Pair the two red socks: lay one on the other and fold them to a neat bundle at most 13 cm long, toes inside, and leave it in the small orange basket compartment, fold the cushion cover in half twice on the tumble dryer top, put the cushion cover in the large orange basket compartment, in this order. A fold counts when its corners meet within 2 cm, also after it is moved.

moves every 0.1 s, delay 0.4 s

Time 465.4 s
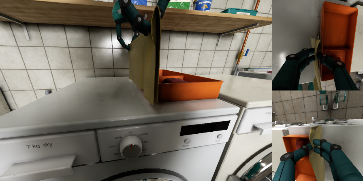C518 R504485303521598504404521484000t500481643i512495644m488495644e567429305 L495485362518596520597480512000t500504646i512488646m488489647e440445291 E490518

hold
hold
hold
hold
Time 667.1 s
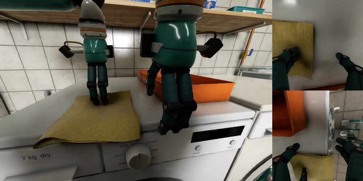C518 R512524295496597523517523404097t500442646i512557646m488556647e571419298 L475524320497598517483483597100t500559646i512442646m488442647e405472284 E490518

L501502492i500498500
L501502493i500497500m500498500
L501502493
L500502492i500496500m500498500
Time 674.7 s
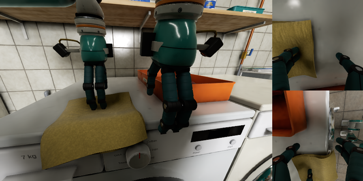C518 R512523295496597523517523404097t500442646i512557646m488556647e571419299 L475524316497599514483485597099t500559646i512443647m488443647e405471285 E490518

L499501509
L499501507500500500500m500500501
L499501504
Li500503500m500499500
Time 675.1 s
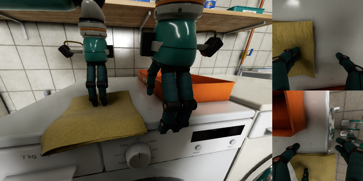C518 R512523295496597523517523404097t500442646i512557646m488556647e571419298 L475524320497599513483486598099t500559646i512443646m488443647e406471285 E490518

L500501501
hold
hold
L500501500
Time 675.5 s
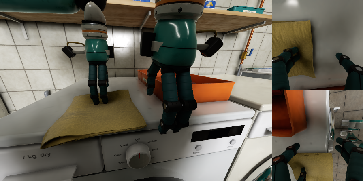C518 R512523295496597523517523404097t500442646i512557646m488556647e571419299 L474524322497599513483487598100t500559646i512441647m488443647e406471285 E490518

L500501500501501500500m500499500
L501501499501502500500
L501501499500502500500i500503501
R500499500 L501501499500502500500
L501501499501502500500
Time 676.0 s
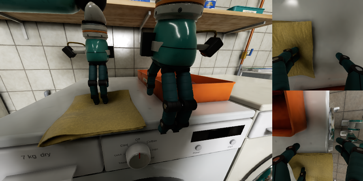C518 R512523295496597523517523404097t500442646i512557646m488556647e571419298 L474524322498599513484487598100t500559646i512441646m488443647e406471285 E490518

L501501499501502500500i500502500
Lm500498500
R498497500 L500498500
R496494499 L500494500
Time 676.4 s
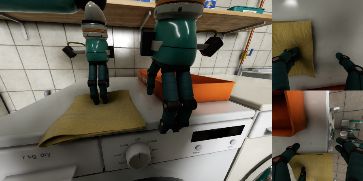C518 R512523295496597523517523404097t500442646i512557646m488556647e571419298 L475524322498599513487486598099t500559646i512443647m488443647e406471285 E490518

R495490497e496491495 L500489499501501500500i500501500
R494488497e497490494 L499486498502500500500i500499500
R492487498 L497485495m500501500
R492488499e500499499 L494487490501499501500i500498500
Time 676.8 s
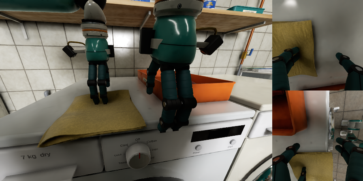C518 R511522295496597522517523404097t500442646i512557646m488556647e571418298 L475523322498599514488486598099t500559646i512444647m488442647e406471285 E490518

R489489502e501505504 L491485484502499501500
R487492504 L489486478502498500500
R486493506499500500500 L489488475502498500500
R485492506 L490491473502498501500
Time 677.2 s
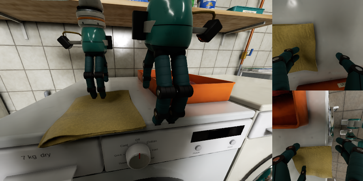C518 R508517294496597523517523404097t500442646i512557646m488556647e570416296 L474517319498599516487484598100t500559646i512443647m488442647e404468284 E490518

R485493506 L492495472502498501500
R486493506 L494498471
R488494505 L496499475501499500500
R491495504 L497500481
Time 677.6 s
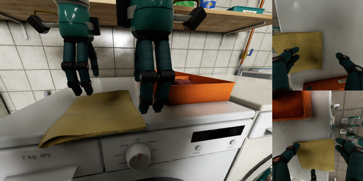C518 R502513296496598522517522404097t500442646i512557646m488556647e567417297 L469511309497598520485480597100t500559646i512442647m488442647e398464280 E490518

R495497502 L498500490
L500500497500500501500
Le501496501
hold
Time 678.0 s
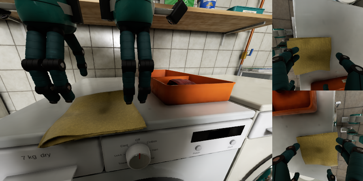C518 R497510298496598522517522404097t500442646i512557646m488556647e564416297 L467511298497597522483478596100t500559646i512442647m488442647e395464278 E490518

hold
hold
Le498484497
Le497468494
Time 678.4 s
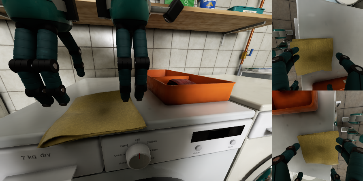C518 R496510299496597522517522404097t500442646i512557646m488556647e563416297 L467510297496597522483477596100t500559646i512442647m488442647e395462278 E490518

Le500463493
Le502465493
Re500500500 L501499500500500499500e503465491
Le506465491
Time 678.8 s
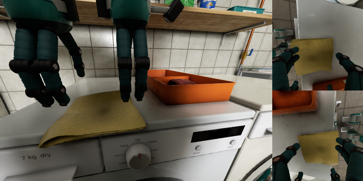C518 R496510299496597522517522404097t500442646i512557646m488556647e563416297 L467511297496597522483477596100t500559646i512442647m488442647e394456276 E490518

Le507467491
L500500499e508469491
L501500499e510469491
Le513469491
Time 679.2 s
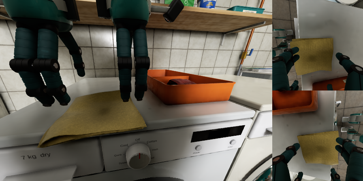C518 R496510299496597522517522404097t500442646i512557646m488556647e564416297 L467510297496597523483477596100t500559646i512442647m488442647e396440273 E490518

L501500500499500500500e515469490
Le516469489
Le518471489
Le520471488
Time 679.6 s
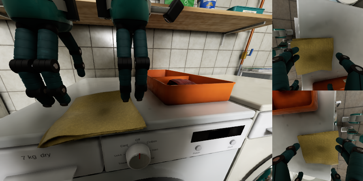C518 R496510299496597522517522404097t500442646i512557646m488556647e563416297 L467511297496597523483477596100t500559646i512442647m488442647e401426269 E490518

L501501499e522472489
L501500499500500499500e525473488
Le527474487
R500501498 L501501498e524480489
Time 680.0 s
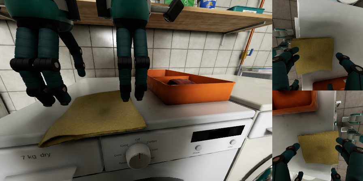C518 R496510299496597522517522404097t500442646i512557646m488556647e564416297 L467510297496597522483478596100t500559646i512442647m488442647e409413264 E490518

R501501495 L502501492e514489493
R501501491 L503501486e507494495
R501501487 L503502482
R501503485 L504503479
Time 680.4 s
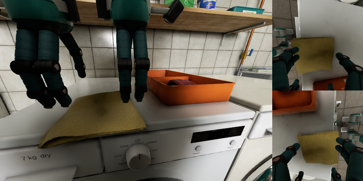C518 R496510298496597522517522404097t500442646i512557646m488556647e563416297 L467511297496597522483477596100t500559646i512442647m488442647e420403259 E490518

R501503485 L505503479e506496497
R501507488501500500500 L504506483e507499501
R501513492502500500500e488500500 L502513489501500501500e512502507
R501519496502500500500e485503502 L501519495503500501500
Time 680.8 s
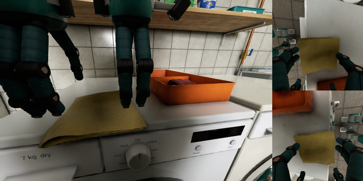C518 R497511293496597522517522404097t500442646i512557646m488556647e562415297 L469512290496597522483477596100t500559646i512442647m488442647e423400257 E490518

R500522499503500501500 L500522498503500501500
R500523499504500501500 L500523499504500501500
R500523500506500501500 L501524500505499501500e531508515
R499521503506500501500 L500521502506499501500e554498502
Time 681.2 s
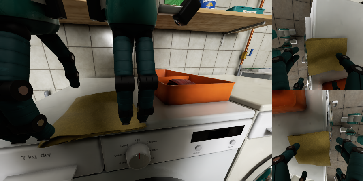C518 R497516289496597524517525405097t500442646i512557646m488556647e557415297 L470517284495597525484475595100t500559646i512442647m488442647e428400259 E490518

R499515507504500501500 L498514507504500500500e535499502
R499507511 L498507511502500500500e500507509
R497503514501500500500 L497503516e482510511
R497500515 L496500517e481508507
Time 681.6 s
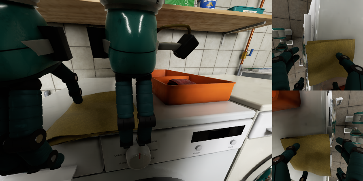C518 R497526290495595531517532407097t500442646i512557646m488556647e549420300 L470527285494595532484468593100t500559646i512442647m488442647e444402264 E490518

R498495511 L498495512e485501500
R499491506 L500491506e489497496
R499488504 L500488504501500500500e490495493
R499488503 L499488504e490494492
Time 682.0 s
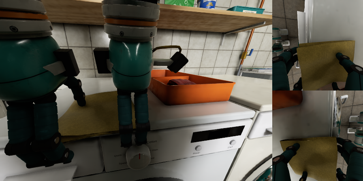C518 R496528295494594534517534407097t500442646i512557646m488556647e549422301 L469529291494594533484466593100t500559646i512442647m488442647e441405268 E490518

R500490504 L499490505e490496494
R499490506 L500490506e489497495
R499493505 L500492505e489499497
R500495503 L499495503e491501499
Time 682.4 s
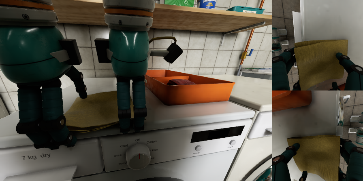C518 R496524297494594534517534407097t500442646i512557646m488557647e552419299 L468524293494594534484466593100t500559646i512442647m488442647e436403265 E490518

R500497502
R500499501
hold
hold
